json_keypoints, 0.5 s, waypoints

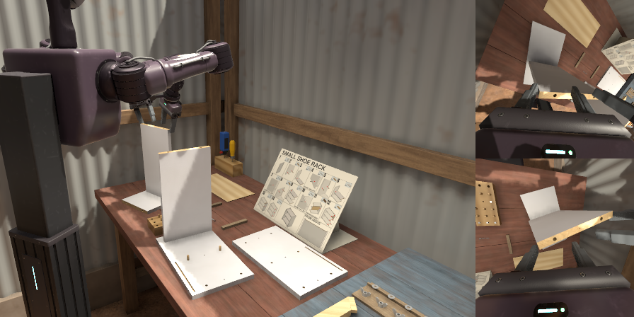R 519 -36 368, 17 30 -94, 44 83 34, 67. L 557 97 367, -4 -34 -94, -10 -93 34, 67. Base. Camera -760 -896 711, 88 36 -31, 38 -92 1
{"right": {"points": [499.5, -72.6, 480.3, 500.4, -72.7, 352.6, 538.5, 0.0, 382.7]}, "left": {"points": [561.5, 138.6, 480.0, 553.0, 56.8, 382.3, 561.5, 138.2, 352.3]}, "base": [0.0, 0.0, 0.000]}

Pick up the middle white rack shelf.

{"right": {"points": [497.1, -77.6, 478.3, 501.5, -70.2, 351.3, 538.4, -1.5, 384.9]}, "left": {"points": [567.3, 138.5, 460.0, 537.7, 58.0, 366.0, 564.1, 131.6, 332.9]}, "base": [-0.1, 0.0, 0.000]}
